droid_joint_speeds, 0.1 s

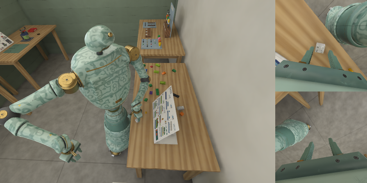R joints 67 93 -92 125 -128 79 164, 282 -432 223, 0 0 -100, 48 -88 1, 50. L joints 12 22 -58 108 56 -113 -3, 253 89 44, 0 -1 -100, -99 17 0, 49. Torso joints 437. Base. Camera 733 -282 1087, -52 42 -74, 66 75 -3

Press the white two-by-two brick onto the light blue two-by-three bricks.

[0.00, 0.00, 0.00, 0.00, 0.00, 0.00, 0.00, 0.55, 0.00, 0.00, 0.00, 0.00, 0.00, 0.00, 0.00, 0.56, 0.000, 0.000, 0.000, 0.00]
